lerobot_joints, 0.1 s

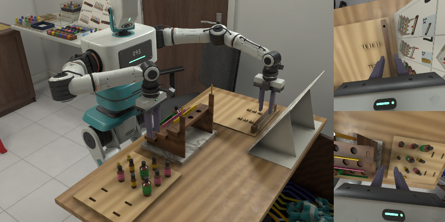R joints 105 47 -95 109 -78 92 -124, 429 -202 162, 0 0 -100, 8 -100 0, 34. L joints 97 31 -116 42 111 -80 102, 619 367 72, 0 0 -100, 100 7 0, 36. Torso joints 344. Base. Camera 1242 -1005 922, -58 64 -51, 75 66 -3
{"right_j1.pos": 105.2, "right_j2.pos": 47.4, "right_j3.pos": -95.4, "right_j4.pos": 108.6, "right_j5.pos": -78.2, "right_j6.pos": 92.1, "right_j7.pos": -123.6, "right_grip.pos": 26, "left_j1.pos": 97.3, "left_j2.pos": 31.2, "left_j3.pos": -115.8, "left_j4.pos": 42.0, "left_j5.pos": 110.5, "left_j6.pos": -80.5, "left_j7.pos": 101.5, "left_grip.pos": 28, "t1.pos": 344.0, "forward.pos": 0.0, "left.pos": 0.0, "turn_left.pos": 0.0}

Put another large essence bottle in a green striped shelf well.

{"right_j1.pos": 103.8, "right_j2.pos": 52.1, "right_j3.pos": -96.9, "right_j4.pos": 105.5, "right_j5.pos": -80.9, "right_j6.pos": 91.7, "right_j7.pos": -131.5, "right_grip.pos": 26, "left_j1.pos": 97.2, "left_j2.pos": 31.2, "left_j3.pos": -115.8, "left_j4.pos": 42.0, "left_j5.pos": 110.5, "left_j6.pos": -80.4, "left_j7.pos": 101.5, "left_grip.pos": 28, "t1.pos": 344.2, "forward.pos": 0.0, "left.pos": 0.0, "turn_left.pos": 0.0}
